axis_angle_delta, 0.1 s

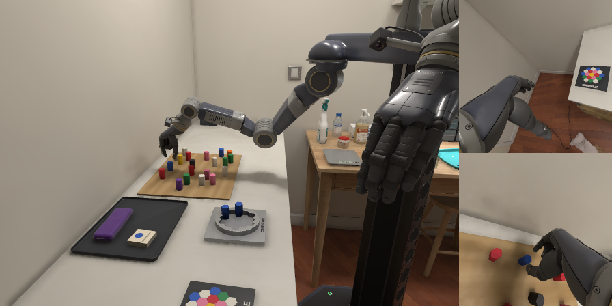R 418 -691 79, 0 0 -100, 35 -94 0, 19, tips 15 23 125, 15 71 126, 6 43 74, -10 40 66, -21 39 60. L 559 239 353, 0 0 -100, -100 0 0, 96, tips 15 12 123, 21 -106 124, 4 -106 125, -13 -107 122, -28 -104 102. Base. Camera 957 401 522, -58 -74 -34, -79 62 -1

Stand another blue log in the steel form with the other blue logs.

right position: 0.0 0.1 0.0; gripper: 1.9; thumb: 0.0 0.0 0.0; index: 0.0 0.0 0.0; middle: 0.0 0.0 0.0; ring: 0.0 0.0 0.0; little: 0.0 0.0 -0.1
left position: 0.0 0.0 0.0; rotation: -0.63 -0.78 0.01 0.1
base: 0.0 0.0 0.0
